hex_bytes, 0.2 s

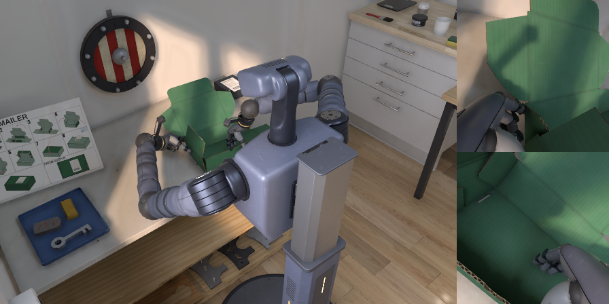R 3 1110 1364, 12 96 -24, -59 27 76, 95, tips 16 -7 123, 21 103 125, 3 104 125, -12 103 122, -28 102 103. L -207 1091 1377, 84 53 12, 30 -26 -92, 72, tips 11 13 122, 13 -106 123, 6 -44 74, -10 -40 66, -21 -39 60. Base. Camera 1143, -2 64 77, 100 3 0

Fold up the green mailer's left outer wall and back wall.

8008008008008008000048008008008008008008008008008008008008008008008F78B17AF76E92771041B80C7FA803800800800800800800800800800800800800800800800
